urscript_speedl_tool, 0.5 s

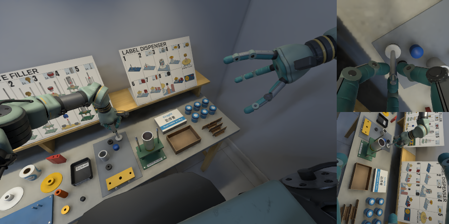R 203 229 324, -79 60 12, -16 -40 90, 142, tips 0 -82 147, 71 41 147, -71 41 147. L -287 590 425, 0 100 0, 47 0 -88, 13, tips 0 15 144, 12 -7 144, -12 -7 144. Base. Camera 1501, 0 73 68, 100 0 0

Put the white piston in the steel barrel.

speedl(in_tool([0.000, 0.000, 0.000, 0.00, 0.00, 0.00]), a=5) # right
rq_move(0) # right
set_thumb([0.000, 0.000, 0.000]) # right
set_index([0.000, 0.000, 0.000]) # right
set_middle([0.000, 0.000, 0.000]) # right
speedl(in_tool([0.001, 0.001, -0.007, 0.00, 0.00, 0.00]), a=5) # left
rq_move(255) # left
set_thumb([0.000, -0.035, -0.016]) # left
set_index([-0.042, 0.025, -0.022]) # left
set_middle([0.042, 0.025, -0.024]) # left
set_base([0.000, 0.000, 0.000])
